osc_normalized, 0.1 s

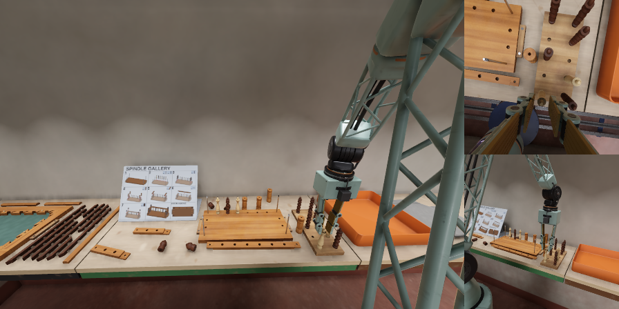R 395 -356 982, 0 0 -100, -33 -94 0, 32. Base. Head -21 20. Camera 67 177 1482, 88 -34 -34, -36 -93 0

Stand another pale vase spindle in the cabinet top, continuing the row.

[0.000, 0.001, -0.003, 0.004, 0.003, 0.000, 1.00, 0.000, 0.000, 0.000, 0.000, 0.000]
